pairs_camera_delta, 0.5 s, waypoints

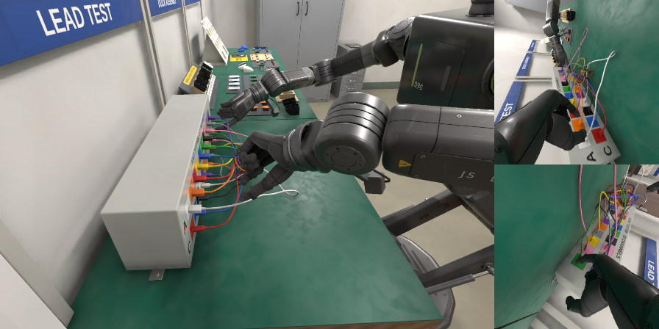R -100 -166 899, -90 15 41, -20 69 -69, 38, tips 15 21 124, 29 109 122, 6 40 64, -10 37 59, -22 37 55. L -2 40 461, -65 64 41, 3 56 -83, 14, tips 15 -26 124, 15 -68 125, 6 -44 74, -10 -40 66, -21 -39 60. Base. Camera 431, -2 -83 -56

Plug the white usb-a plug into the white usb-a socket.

R: position x=+9 y=-3 z=+4 grip=+1 thumb thumb_x=+0 thumb_y=+1 thumb_z=+0 index index_x=+0 index_y=+1 index_z=+0 middle middle_x=+0 middle_y=+0 middle_z=+0 ring ring_x=+0 ring_y=+0 ring_z=+0 little little_x=+1 little_y=+0 little_z=+0 | L: position x=+0 y=+0 z=+0 grip=+1 thumb thumb_x=+0 thumb_y=+0 thumb_z=+0 index index_x=+0 index_y=+0 index_z=+0 middle middle_x=+0 middle_y=+0 middle_z=-1 ring ring_x=+0 ring_y=+0 ring_z=+0 little little_x=+0 little_y=+0 little_z=+0
